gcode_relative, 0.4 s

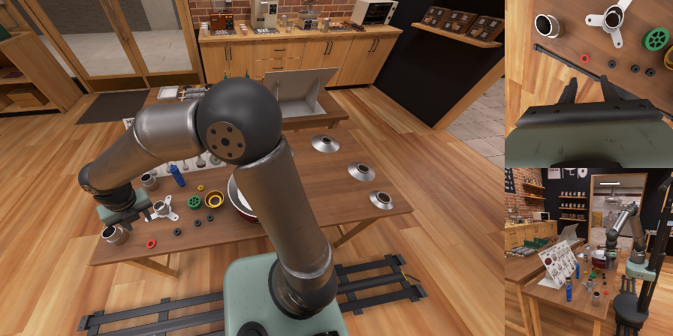R 270 459 190, -3 15 -99, 52 -84 -14, 44. Base. Camera 8 138 709, 63 -10 -77, -16 -99 0

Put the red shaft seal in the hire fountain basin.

G91 G1 X-10.1 Y38.8 Z-71.7 A-5.3 B-0.9 C3.8 S48.4
